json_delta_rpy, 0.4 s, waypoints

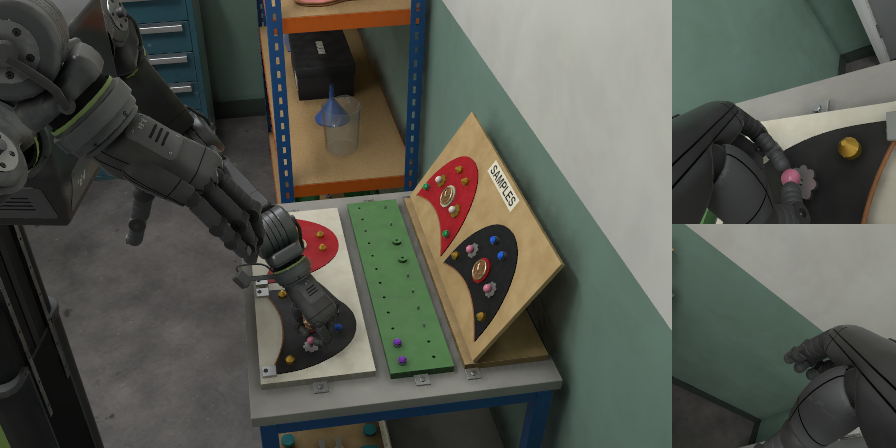R 365 -390 545, 0 0 -100, 100 0 0, 81, tips 13 -10 103, 18 89 104, 3 90 105, -11 90 102, -24 88 86. L 414 3 15, 0 0 -100, -77 63 0, 6, tips 15 -24 90, 15 -48 92, 5 -38 54, -8 -35 47, -18 -35 43. Base. Camera 517 -871 923, -5 80 -60, 100 5 -2

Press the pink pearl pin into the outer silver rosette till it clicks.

{"right": {"position": {"x": -0.8, "y": 1.1, "z": 0.5}, "rotation": {"roll": 0.0, "pitch": -0.1, "yaw": 0.0}}, "left": {"position": {"x": -0.4, "y": 0.2, "z": 4.3}, "grip": 0.21, "thumb": {"thumb_x": -1.0, "thumb_y": 6.1, "thumb_z": 0.0}, "index": {"index_x": -1.4, "index_y": -10.8, "index_z": 0.2}, "middle": {"middle_x": 0.0, "middle_y": 1.0, "middle_z": 5.1}, "ring": {"ring_x": 0.0, "ring_y": 1.5, "ring_z": 3.6}, "little": {"little_x": 0.0, "little_y": 0.6, "little_z": 2.6}}, "base": {"forward": -0.3, "left": -0.3, "turn_left": 0.0}}
